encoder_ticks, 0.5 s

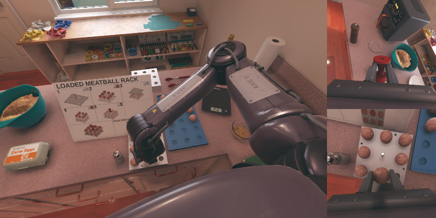R joints 85 21 -115 121 -72 -34 7, 355 -58 83, 30 0 -95, 2 -100 1, 38. L joints 118 97 -102 121 -77 -34 -8, 481 506 346, 61 42 -67, 77 -51 38, 21. Torso joints 903. Base. Head -23 53. Camera 124 -26 692, 55 -24 -80, -40 -92 0
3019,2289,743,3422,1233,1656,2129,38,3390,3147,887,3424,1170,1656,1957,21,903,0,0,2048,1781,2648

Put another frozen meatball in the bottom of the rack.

3017,2263,735,3416,1239,1652,2141,34,3390,3147,887,3424,1171,1656,1956,9,903,0,0,2048,1781,2647
